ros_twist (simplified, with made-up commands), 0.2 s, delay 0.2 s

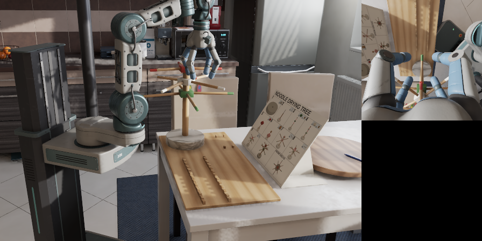R 399 195 1146, 0 0 -100, -98 21 0, 75, tips 0 -47 157, 47 0 157, 0 47 157, -47 0 157. Base. Camera 816 -1086 1439, -34 88 -34, 93 36 1

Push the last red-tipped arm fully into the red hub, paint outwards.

twist: {linear: {x: 0.080, y: -0.131, z: -0.031}, angular: {x: 0.01, y: 0.01, z: -0.03}}
gripper: {position: 0.076}
thumb: {thumb_x: 0.000, thumb_y: 0.000, thumb_z: 0.000}
index: {index_x: 0.000, index_y: 0.000, index_z: 0.000}
middle: {middle_x: 0.000, middle_y: 0.000, middle_z: 0.000}
ring: {ring_x: 0.000, ring_y: 0.000, ring_z: 0.000}
cmd_vel: {linear: {x: 0.000, y: 0.000}, angular: {z: 0.00}}
